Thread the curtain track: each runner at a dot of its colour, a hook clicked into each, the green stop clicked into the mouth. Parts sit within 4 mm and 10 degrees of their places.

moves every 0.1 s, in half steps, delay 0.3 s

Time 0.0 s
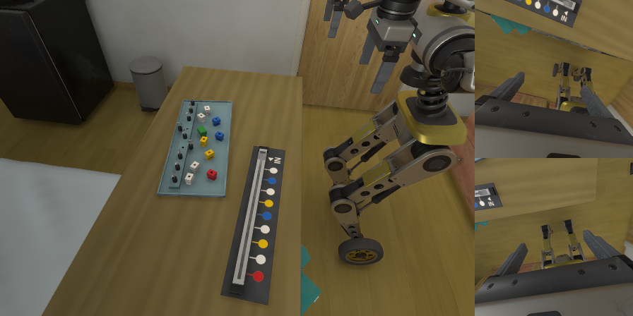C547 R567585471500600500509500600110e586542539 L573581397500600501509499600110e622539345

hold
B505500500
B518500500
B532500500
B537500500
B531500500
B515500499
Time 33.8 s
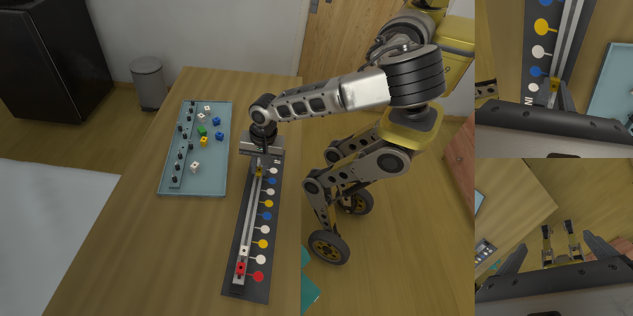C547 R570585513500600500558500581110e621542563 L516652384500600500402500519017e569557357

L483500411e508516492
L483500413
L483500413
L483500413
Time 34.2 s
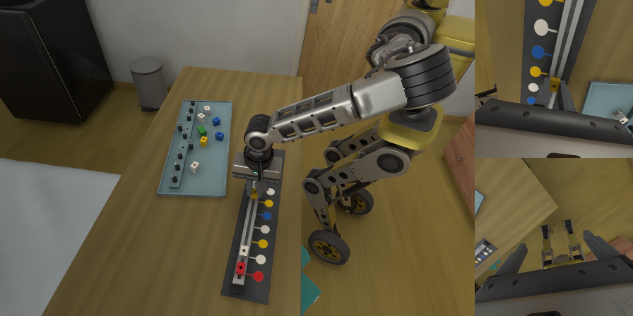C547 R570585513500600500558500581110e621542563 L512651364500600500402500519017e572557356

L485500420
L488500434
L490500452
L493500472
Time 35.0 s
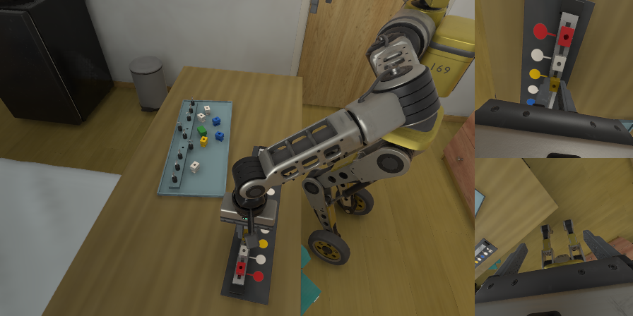C547 R570585513500600500558500581110e621542563 L507651336500600500402500519017e569564355

L500500500500500500511
hold
hold
hold
L500494500
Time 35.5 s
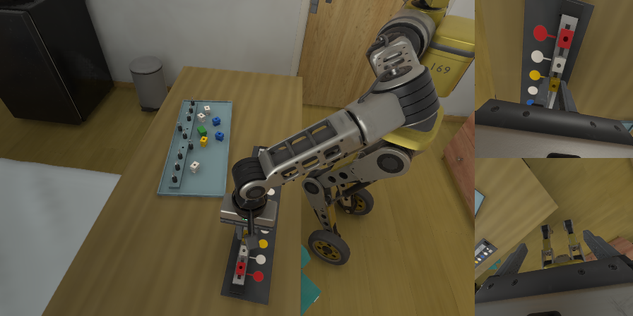C547 R570585513500600500558500581110e621542563 L506651336500600500402500519028e569565355

L500482500
L496470506500502500500
L491464516500504500500
L479472533500508500500
L464486553500510500500
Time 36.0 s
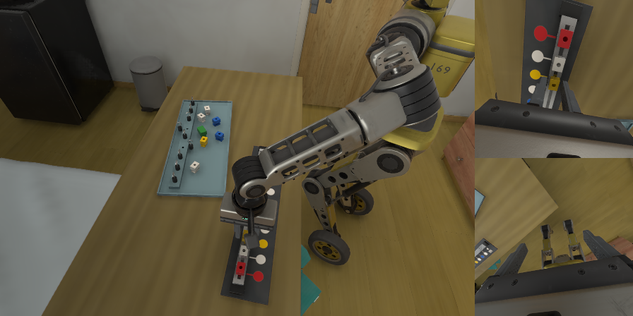C547 R570585513500600500558500581110e621542563 L506650336500600500402500519028e569564355

L452498572500512500500
L445500582500514500500
L441500588500514500500
L441500590500512500500
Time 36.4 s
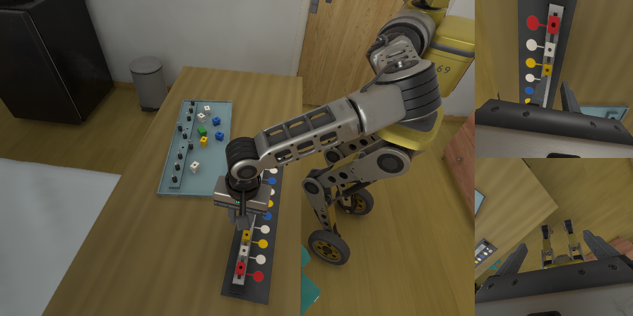C547 R570585513500600500558500581110e621542563 L502644343499600500403499524028e568563355

L441502590500512500500
L441502588500512500500
L441500588500512500500
L443500586500514500500
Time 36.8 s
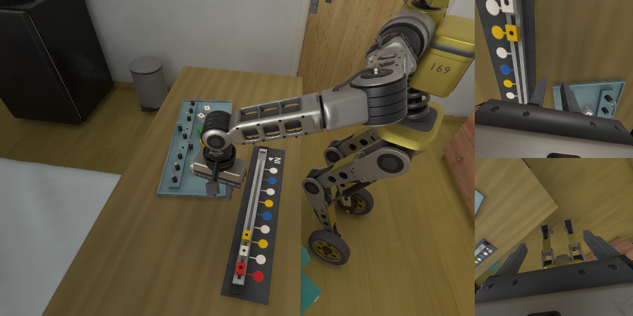C547 R570585513500600500558500581110e621542563 L489644362500600500406500534028e559569358

L449504578500514500500
L458510561500512502500
L471512541500510502500
L487510520500508500500e485506517
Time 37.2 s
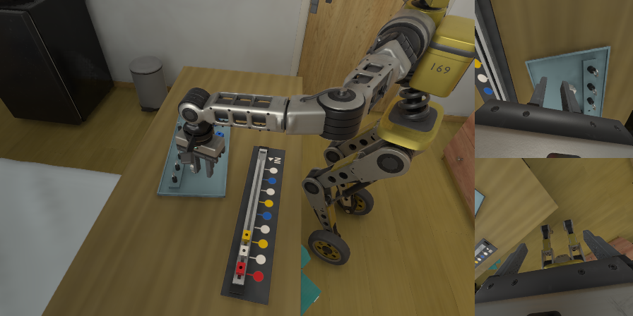C547 R570585513500600500558500581110e621542563 L477644381500600500410500543028e547583365

L494508508e494496506
hold
hold
hold
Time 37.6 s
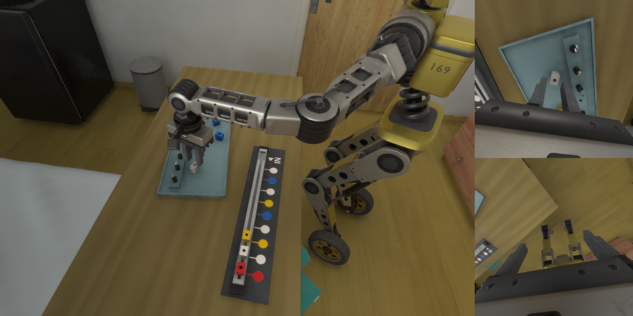C547 R570585513500600500558500581110e621542563 L470646391500600500413500550028e540591372

L500512500
L500524500500502500500
L500526500
L502520498
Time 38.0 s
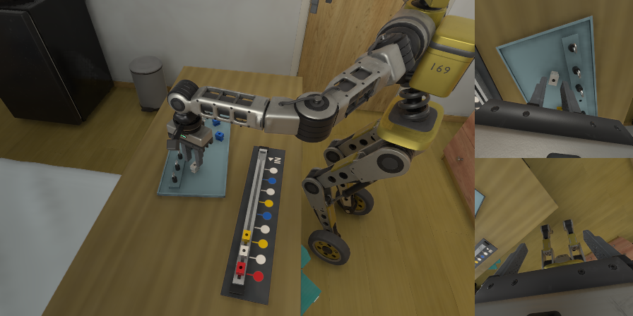C547 R570585513500600500558500581110e621543563 L470647391500600500413500550028e540590373

L500512500
L500506500
hold
hold
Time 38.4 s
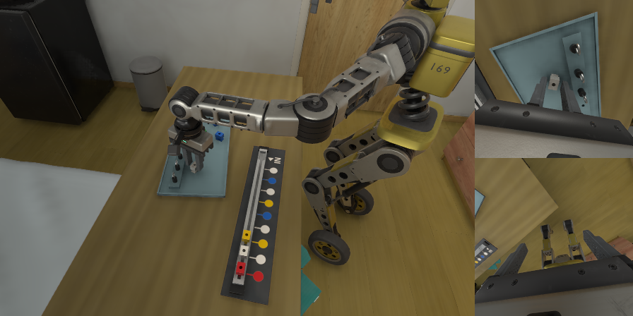C547 R570585513500600500558500581110e621543563 L470652391500600500414500551028e540591373

L500500500500500500472
hold
hold
hold
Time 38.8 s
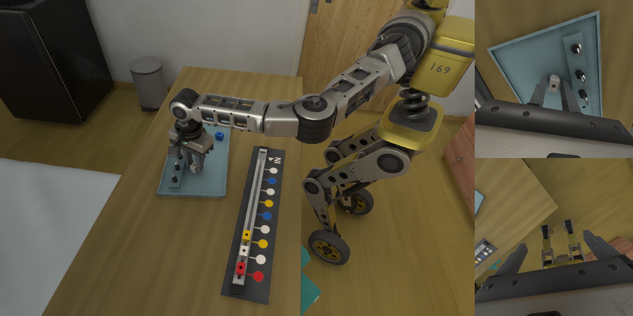C547 R570585513500600500558500581110e621543563 L470652391500600500414500551028e540592373

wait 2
L500486500
L502474500
L510462502500496500500
L522460505500492500500
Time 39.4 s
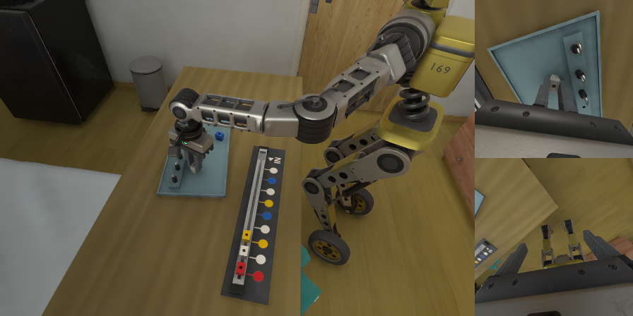C547 R570585513500600500558500581110e621543563 L470652391500600500414500551017e540592373

L542472511500490500500
L563490516500488500500
L577500520500486500500
L585500523502486500500
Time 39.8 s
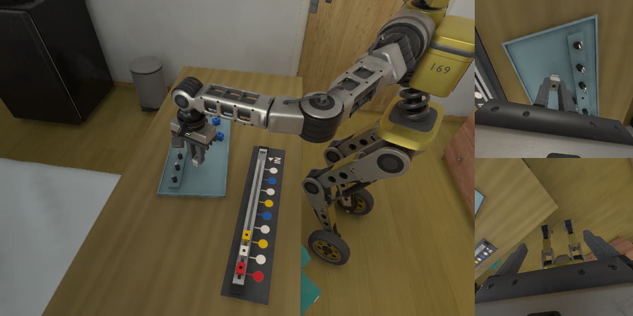C547 R570585513500600500558500581110e621543563 L474644392500600500412500547017e541589370

L589500525502488498500
L591500525502486498500
L589502523502486498500
L587500523500486500500
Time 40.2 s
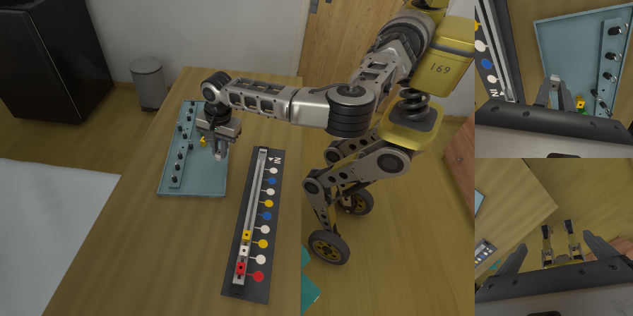C547 R570585513500600500558500581110e621543563 L490644396499600500408500538017e551578362

L581502521500486500500
L571504520500488500500
L550510514502488498500
L530514507502488498500
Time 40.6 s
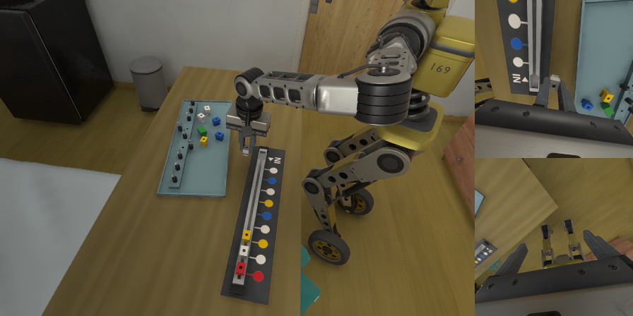C547 R570585513500600500558500581110e621543563 L510644401499600499404500528017e561567358

L512514504500492500500
L504510500500496500500
L500506500
hold
